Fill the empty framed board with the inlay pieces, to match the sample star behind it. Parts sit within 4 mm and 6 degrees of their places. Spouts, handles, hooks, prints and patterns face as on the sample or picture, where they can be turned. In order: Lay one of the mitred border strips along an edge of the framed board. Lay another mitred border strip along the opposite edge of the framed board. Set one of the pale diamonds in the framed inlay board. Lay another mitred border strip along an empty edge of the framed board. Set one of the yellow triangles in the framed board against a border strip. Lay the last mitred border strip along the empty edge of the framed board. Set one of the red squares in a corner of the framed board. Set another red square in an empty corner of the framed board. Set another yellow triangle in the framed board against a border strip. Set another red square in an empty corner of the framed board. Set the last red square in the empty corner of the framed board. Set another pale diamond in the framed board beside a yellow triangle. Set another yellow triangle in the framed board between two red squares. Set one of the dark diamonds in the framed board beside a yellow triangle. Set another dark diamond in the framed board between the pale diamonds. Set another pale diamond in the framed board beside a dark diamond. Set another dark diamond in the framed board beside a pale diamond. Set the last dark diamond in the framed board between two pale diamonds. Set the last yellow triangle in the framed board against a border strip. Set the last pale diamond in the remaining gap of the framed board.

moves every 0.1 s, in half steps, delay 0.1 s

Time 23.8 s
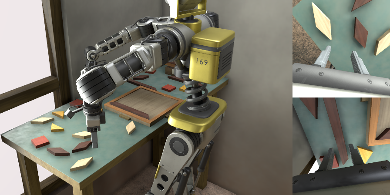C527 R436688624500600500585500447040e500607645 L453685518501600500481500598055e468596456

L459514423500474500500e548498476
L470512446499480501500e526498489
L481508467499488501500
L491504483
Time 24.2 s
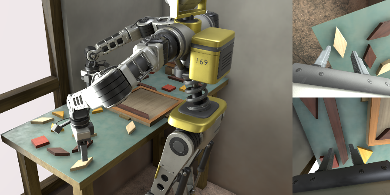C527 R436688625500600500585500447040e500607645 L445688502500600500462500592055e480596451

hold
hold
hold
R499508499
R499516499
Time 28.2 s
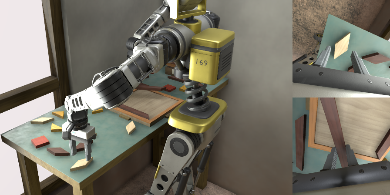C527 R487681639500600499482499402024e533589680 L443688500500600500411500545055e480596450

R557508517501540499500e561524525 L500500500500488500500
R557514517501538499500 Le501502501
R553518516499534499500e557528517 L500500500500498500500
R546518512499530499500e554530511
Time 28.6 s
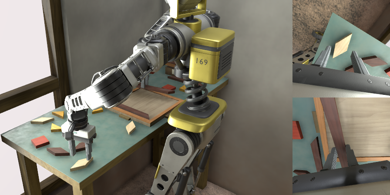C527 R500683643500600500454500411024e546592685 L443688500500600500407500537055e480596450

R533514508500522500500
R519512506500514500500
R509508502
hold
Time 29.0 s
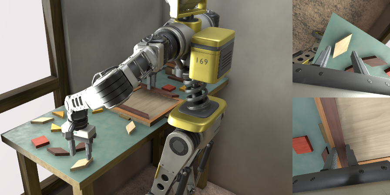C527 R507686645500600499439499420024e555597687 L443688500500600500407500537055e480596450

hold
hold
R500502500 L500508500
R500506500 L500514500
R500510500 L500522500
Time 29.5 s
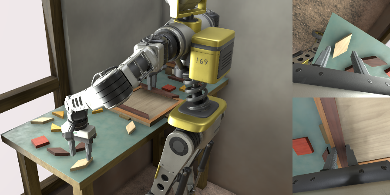C527 R507687645500600499439500421024e555597687 L443689500500600500407500537055e480596450

R500512500 L500526500499500501500
R500514500 L500524500
R500514500 L500518500
R500510500 L500510500
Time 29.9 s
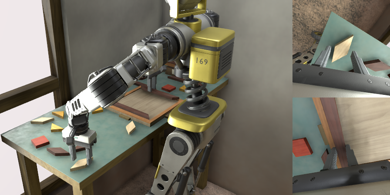C527 R507689645500600499439500421024e554598687 L443694500500600500407500537055e476596452

R500508500 L500504500
hold
hold
hold
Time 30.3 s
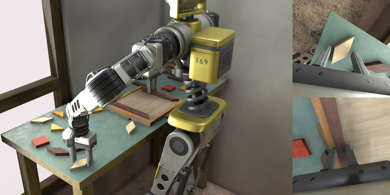C527 R507691645500600500439500421024e554599687 L443695500500600500407500536055e475596452

R500500500500500500510 L500500500500500500460
R500500500500500500508 L500500500500500500460
L500500500500500500462
hold
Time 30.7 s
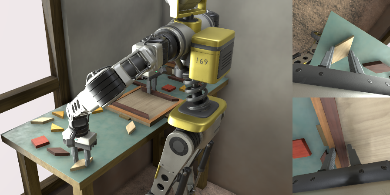C527 R507691645500600500439500421032e554599687 L443695500500600500407500536038e475596452

R500496500 L500492500
R501488501 L501480501
R507478504 L505464510
R516470506503500500500 L513450525
R526472513503500500530 L525448544500502500500
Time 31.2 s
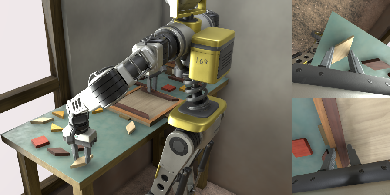C527 R508688646500600500439500421032e555598687 L444691501500600500407500537038e478596451

R539480519501500499500 L537454566500504500500
R549490523503500497500e567502504 L545468581500506500500
R555498526 L548486590500506500500
R557500527503500497500 L551498592501506499500
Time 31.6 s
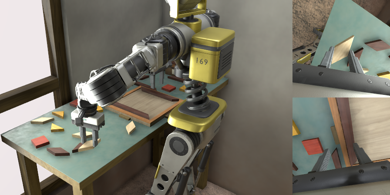C527 R516684649501600502439502421062e566596688 L451681514499600500408499539038e475596453

R558500528503500497500e580510489 L553502594501506499500
R559500527503502497500 L551500592501506499500
R558500528503502497500 L550500594500506500500
R557500527504500498500 L550500594500506500500
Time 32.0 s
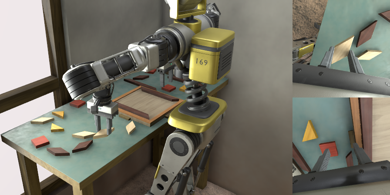C527 R528684655503600503439504421062e583598686 L462681534500600500410500543038e454598468

R557502527504500498500 L550500594500506500500
R557502527503500497500 L553500594501506499500
R557500527503500497500 L553500594501506499500
R559500527503500497500 L551500595501506499500
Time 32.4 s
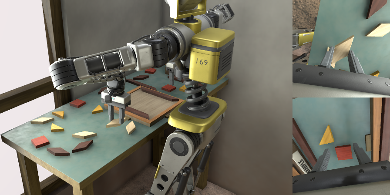C527 R540684661504600506439507421062e599597681 L472681554500600500412500547038e438604495

R559500527503500497500 L551500595500506500500
R558500528503502497500 L551500592500506500500e501520630
R557500527506502497500 L551498592501506499500e513514623
R557502527 L550498594503506500500
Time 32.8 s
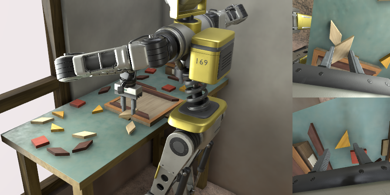C527 R553684667506600507439510422062e613596672 L483681574500600499414500551038e435610523

R557506527503500497500 L551500595501506501500
R554508527503500497500 L551500595500506500500
R549510523503500497500 L551502592501506499500
R538508518 L551504592501508499500
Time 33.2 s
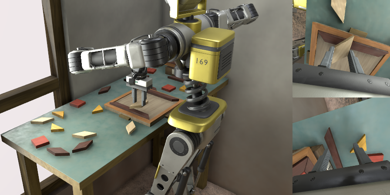C527 R565685673508599510439513422062e623594663 L494681595500600499416500555038e441614547

R526506513 L551508592501508501500
R513504506 L548512587501506501500
R506502503 L542514579501504499500
R500500500501500499500 L533514562501504499500
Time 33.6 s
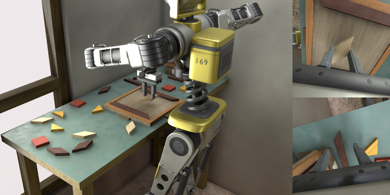C527 R571686676508599511439514422062e626592659 L504682612500600499419500559038e453616566

R500500500 L520512540
L511508521
L503502508
hold
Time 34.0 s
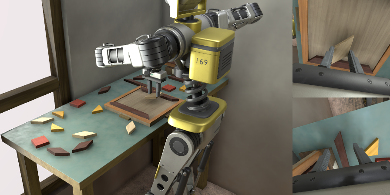C527 R571686676509599511439514422062e625592660 L510685624500600500420500560038e461618573

hold
R500502500 L497504500500502500500
R500506500 L497510500
R500516500 L499514499
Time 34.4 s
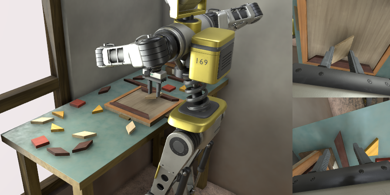C527 R571687676509599511439514422062e625592660 L510686624500600500421500561038e461618573

R500524500 L500514500
R500530500501502501500 L500516500
R500532500e479500524 L500516500
R500526500500500500500e479496524 L500512500
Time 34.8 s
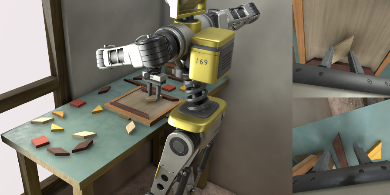C527 R571692676509599512438515423062e623593663 L510689624500600500421500561038e462619572

R499518499e483496519 L500508500
R499510501 L500504500
hold
hold
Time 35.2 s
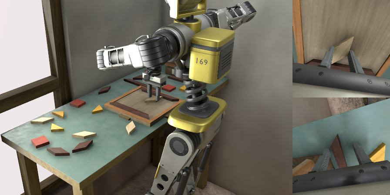C527 R571696676509599512438515423062e619592667 L510690624500600500421500561038e462620572

hold
R499500499500500500460
R500500500500500500460
R500500500500500500476
hold
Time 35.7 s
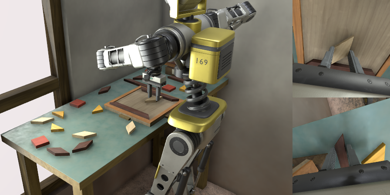C527 R571696676509599512438515423026e619592667 L510690624500600500421500561038e462620572

R500500497
R498500490500502500495
R498500482500504500500
R497498473500506500500e492494506
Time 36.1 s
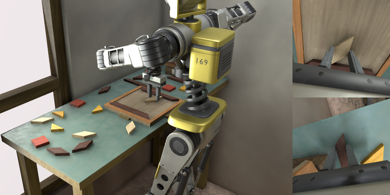C527 R571696675509599512437515423025e619592667 L510690624500600500421500561038e462620572

R496500469
R496500472
R498500479
R498500487
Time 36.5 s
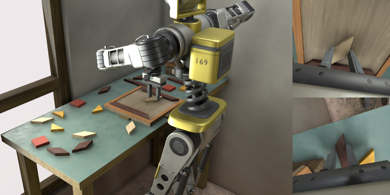C527 R570696669509599511436515425025e618592668 L510690624500600500421500561038e462620572

R497500494500498500500
hold
hold
hold
R500500500500500500537 L500502500500500500510
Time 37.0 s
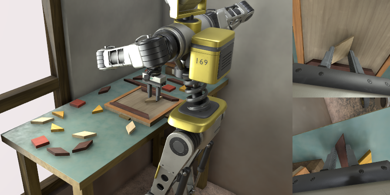C527 R570696668509599512436515424025e617592669 L510690624500600500421500561038e462620572

L500502500500500500508
hold
hold
R500492500 L500494500
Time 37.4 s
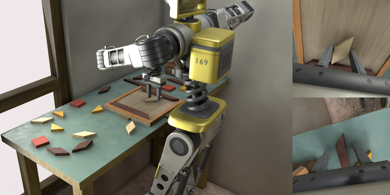C527 R570696668509599512436515424062e617592669 L510691624500600500421500561046e462621572

R500482500 L500486500
R500468500 L491478495500496500500
R500456500 L477472487500490500500
R495456506499500501478 L458474475500482500508
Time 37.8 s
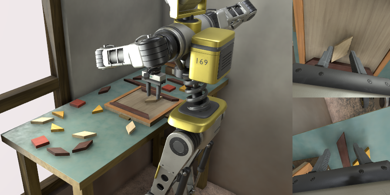C527 R570692668509599512436515424062e620591666 L509688624500600500420500560046e461619572

R486464512 L437484462500472500500
R477478520496500502500 L423492454500466500500
R469490526494502503500 L415498450500464500500
R466498531496502504500 L412500448500462500500
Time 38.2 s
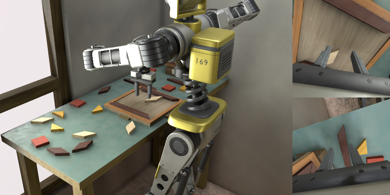C527 R566684671508599509436512424040e622589663 L495684615500600500409500541054e451617562

R463500534496502504500 L412500448500462500500
R461500534495500506500 L412500448499462501500
R462502533493500505500 L412500448499462501500
R462506533494502503500 L411500446500462500500
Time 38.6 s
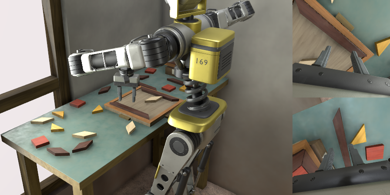C527 R558684678504600505435507424040e618591668 L476684604500600500401500514054e441615545

R461508534496502504500 L411500446500462500500
R463512532496500504500 L412502448500462500500
R469514528496500504500 L412502448500462500500
R476514524496500504500 L412500448497462500500
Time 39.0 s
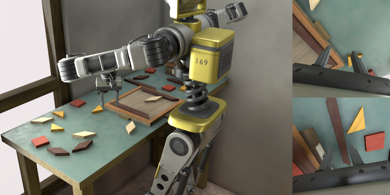C527 R550686685501600501434502425040e611594673 L457684592500600501401500485054e436613527

R484510515 L411500449499462501500
R490506508 L411500449500464500500
L411500446500464500500e502484445
L411500446500462500500e503484452
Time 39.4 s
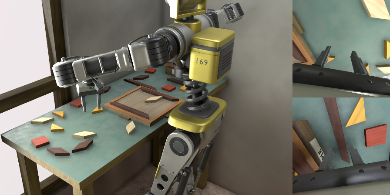C527 R547688687500600500434500425040e608595676 L438684581500600500409500458054e436611512

L412502448500462500500e505488459
L412504448500462500500
L412508448499462501500
L418512450499464501500
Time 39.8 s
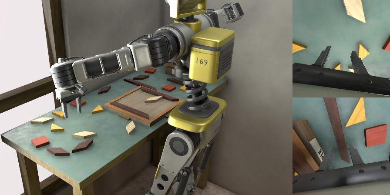C527 R547688687500600500434500425040e607595676 L419685569500600500425500434054e437609503

L426514457500468500500
L442514466500474500500
L461510478499484501500
L480506487499492501500
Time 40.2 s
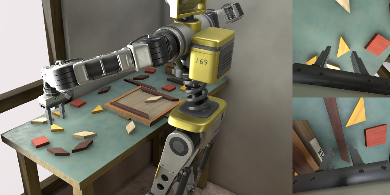C527 R547688687500600500434500425040e607595676 L406687561500600500440500420054e437609500

hold
L499502499
hold
hold
R500508500
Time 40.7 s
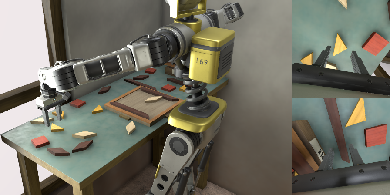C527 R547688687500600500434500425040e607595676 L403688559500600500443499418054e437610501

R500516500
R499526499
R499530499
R500526497
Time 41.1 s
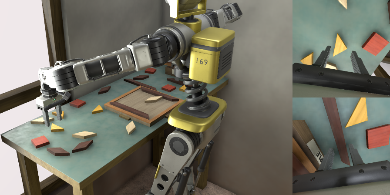C527 R547692687500600500434500425040e606595677 L403688559500600499443499418054e437610501

R500518500
R500510500
R500504500
hold
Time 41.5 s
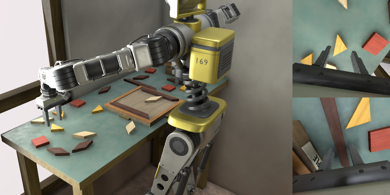C527 R547695687500600500434500425040e604597678 L403688559500600499443499418054e437610501

hold
R500500500500500500460
hold
hold
hold
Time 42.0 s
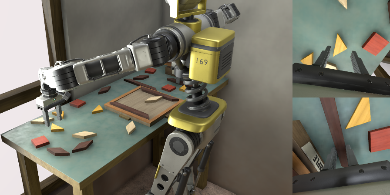C527 R547695687500600500434500425025e604597678 L403688559500600499443499418054e437610501

R500492500
R500480497
R497464492500496500500
R491450481500490500500
R484446464500482500500
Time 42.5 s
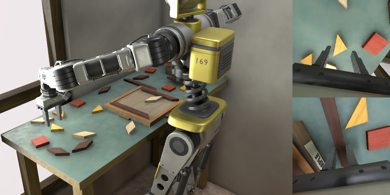C527 R547691686500600500435500424024e606596677 L403688559500600499443499418054e437610501

R477452444500472500500
R473468432499466499500
R469484426499462499500
R469496424500462500500
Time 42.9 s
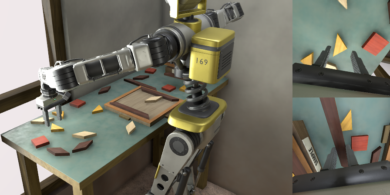C527 R542681676500600500450500413024e607595676 L403688559500600499443499418054e437610501

R469500421500462500500
R468500422499462499500
R467500424499462499500e435518530
R467500424500462500500
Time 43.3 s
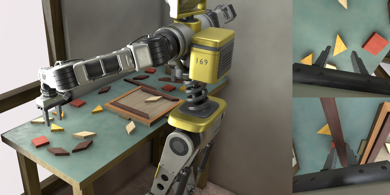C527 R536681659500600500477500403024e598598681 L403688559500600499443499418054e437610501

R465500425500462500500
R467500424497462497500
R465500428496462499500
R468500428497462500500e398522505
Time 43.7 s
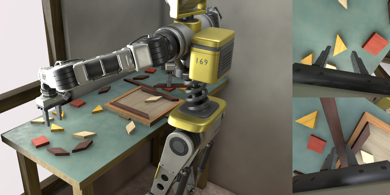C527 R528681643501600500506500400024e580603687 L403688559500600499443499418054e437610501

R469500426500460500500
R472498426500460500500
R476498425499462501500
R482500424499462501500
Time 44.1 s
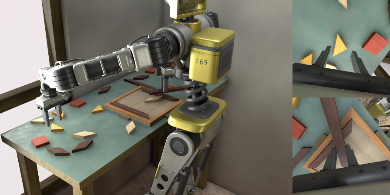C527 R522681627501600500535499406024e558608687 L403688559500600499443499418054e437610501

R488502421499462501500
R486506420499462501500
R485512419499462501500e401526445
R483516423500464500500e409526439
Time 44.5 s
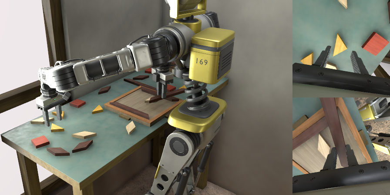C527 R519681612500600499557499418024e538615679 L403688559500600499443499418054e437610501

R482518430500468500500
R487516445500474500500
R491512465500484500500
R495508482500492500500
